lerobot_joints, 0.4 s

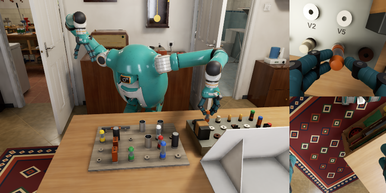R joints 23 134 47 118 -34 96 148, 301 -218 314, 0 0 -100, 0 100 0, 126, tips 0 -75 146, 12 74 147, -12 74 147. L joints 122 137 -97 113 -79 92 -48, 284 565 116, -4 1 -100, 65 -76 -4, 18, tips 0 19 145, 12 -15 147, -12 -17 147. Torso joints 377. Base. Camera 1225 681 610, -81 -41 -41, -46 89 0
{"right_j1.pos": 23.4, "right_j2.pos": 134.5, "right_j3.pos": 46.8, "right_j4.pos": 117.7, "right_j5.pos": -34.5, "right_j6.pos": 96.4, "right_j7.pos": 148.4, "right_grip.pos": 100, "right_thumb_x.pos": 0.0, "right_thumb_y.pos": -74.9, "right_thumb_z.pos": 145.6, "right_index_x.pos": 11.5, "right_index_y.pos": 73.6, "right_index_z.pos": 146.7, "right_middle_x.pos": -11.5, "right_middle_y.pos": 73.6, "right_middle_z.pos": 146.7, "left_j1.pos": 122.2, "left_j2.pos": 137.2, "left_j3.pos": -96.7, "left_j4.pos": 113.0, "left_j5.pos": -78.8, "left_j6.pos": 91.9, "left_j7.pos": -48.3, "left_grip.pos": 14, "left_thumb_x.pos": 0.0, "left_thumb_y.pos": 18.5, "left_thumb_z.pos": 144.8, "left_index_x.pos": 11.5, "left_index_y.pos": -15.5, "left_index_z.pos": 146.6, "left_middle_x.pos": -11.5, "left_middle_y.pos": -17.3, "left_middle_z.pos": 147.1, "t1.pos": 376.7, "forward.pos": 0.0, "left.pos": 0.0, "turn_left.pos": 0.0}

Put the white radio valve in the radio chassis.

{"right_j1.pos": 23.3, "right_j2.pos": 134.5, "right_j3.pos": 46.7, "right_j4.pos": 117.6, "right_j5.pos": -34.5, "right_j6.pos": 96.3, "right_j7.pos": 148.3, "right_grip.pos": 100, "right_thumb_x.pos": 0.0, "right_thumb_y.pos": -74.9, "right_thumb_z.pos": 145.6, "right_index_x.pos": 11.5, "right_index_y.pos": 73.6, "right_index_z.pos": 146.8, "right_middle_x.pos": -11.5, "right_middle_y.pos": 73.6, "right_middle_z.pos": 146.8, "left_j1.pos": 121.8, "left_j2.pos": 133.6, "left_j3.pos": -88.9, "left_j4.pos": 111.8, "left_j5.pos": -75.2, "left_j6.pos": 98.0, "left_j7.pos": -43.0, "left_grip.pos": 20, "left_thumb_x.pos": 0.0, "left_thumb_y.pos": 21.1, "left_thumb_z.pos": 145.1, "left_index_x.pos": 11.5, "left_index_y.pos": -20.3, "left_index_z.pos": 146.3, "left_middle_x.pos": -11.5, "left_middle_y.pos": -22.0, "left_middle_z.pos": 146.8, "t1.pos": 376.6, "forward.pos": 0.1, "left.pos": -0.1, "turn_left.pos": 0.0}
